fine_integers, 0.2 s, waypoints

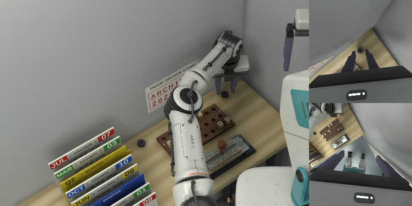R 440 -32 1188, 0 0 -100, 0 -100 0, 128. L 673 186 823, 18 3 -98, 16 -99 0, 38. Camera -490 201 2149, 63 13 -76, 10 -99 -9
43966,-3177,118805,31416,-7,13,12800,67342,18599,82299,-31044,-2514,-2833,3828

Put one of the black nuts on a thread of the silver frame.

43969,-3177,118804,31420,-9,4,12800,67339,18679,82097,-31047,-2502,-2942,3828
